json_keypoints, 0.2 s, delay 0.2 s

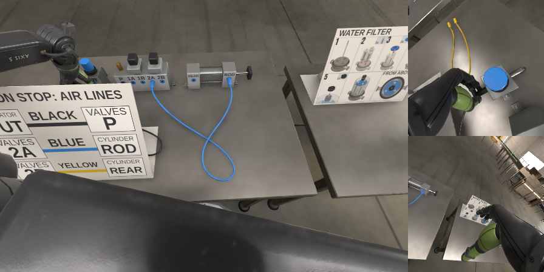R 363 -329 486, 0 0 -100, 100 0 0, 96, tips 15 -12 123, 21 106 124, 4 106 125, -13 107 122, -28 104 102. L 455 526 53, 18 -30 -94, 25 -91 34, 4, tips 13 -37 123, 24 -58 125, 6 -53 124, -10 -40 60, -21 -39 55. Base. Head 12 62. Camera 83 14 569, 46 10 -88, 21 -98 0
{"right": {"points": [363.1, -329.5, 606.1, 305.1, -329.4, 486.1, 421.1, -329.5, 486.1], "thumb": [14.9, -12.1, 123.0], "index": [21.1, 105.7, 124.2], "middle": [4.0, 106.3, 125.3], "ring": [-12.5, 106.7, 121.6], "little": [-28.1, 104.4, 102.2]}, "left": {"points": [433.7, 562.3, 165.5, 458.1, 515.6, 57.0, 452.1, 537.4, 49.0], "thumb": [12.9, -36.6, 123.5], "index": [24.1, -58.1, 124.8], "middle": [6.1, -53.1, 124.4], "ring": [-9.6, -39.9, 60.3], "little": [-21.0, -39.4, 54.7]}, "base": [0.0, 0.0, 0.000], "head": [0.209, 1.082]}

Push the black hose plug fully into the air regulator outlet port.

{"right": {"points": [362.6, -329.4, 606.3, 304.4, -329.3, 486.3, 420.4, -329.4, 486.2], "thumb": [14.9, -12.0, 123.1]}, "left": {"points": [442.7, 563.1, 168.1, 467.3, 518.2, 59.1, 462.4, 536.4, 52.3], "thumb": [21.8, -80.8, 96.1], "index": [19.4, -35.5, 114.0], "middle": [4.1, -31.8, 111.0], "ring": [-9.6, -40.8, 57.3], "little": [-21.0, -40.4, 52.7]}, "base": [0.1, 0.0, 0.000]}
